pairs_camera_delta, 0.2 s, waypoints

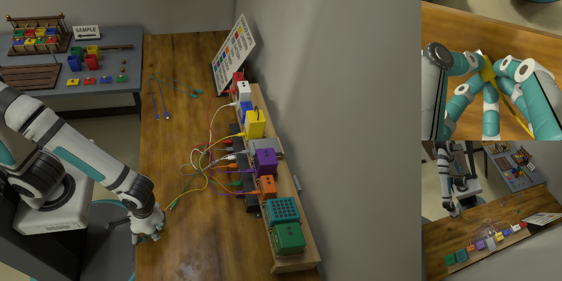R -190 286 886, -2 64 77, 55 -63 54, 16, tips 0 -26 145, 15 -4 148, 8 9 146, -7 8 146, -13 -4 148. Base. Camera 906, 1 -63 -78

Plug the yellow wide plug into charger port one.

position x=+0 y=-1 z=-1 rotation rx=+0.3 ry=+0.0 rz=+0.1 grip=-10 thumb thumb_x=+0 thumb_y=+3 thumb_z=-1 index index_x=-13 index_y=+4 index_z=-7 middle middle_x=-5 middle_y=-6 middle_z=-4 ring ring_x=+5 ring_y=-6 ring_z=-4 little little_x=+13 little_y=+5 little_z=-7 | base forward=+0 left=+1 turn_left=+0.0
